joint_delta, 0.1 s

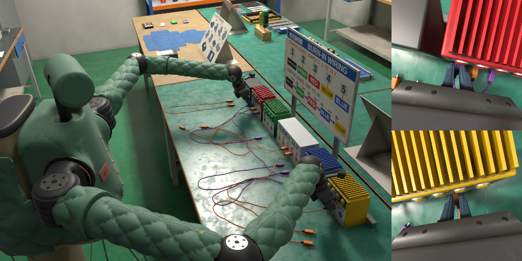R joints 91 31 -98 91 69 -65 53, 932 -56 49, 43 10 -90, 22 -98 0, 13. L joints 97 84 -104 94 79 -60 27, 751 748 50, 41 9 -91, 22 -98 0, 13. Torso joints 557. Camera 517 -1076 1024, -3 85 -52, 100 -1 -7

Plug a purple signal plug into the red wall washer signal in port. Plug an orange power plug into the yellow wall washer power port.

R500501500500501499500518 L500500500501501499500518
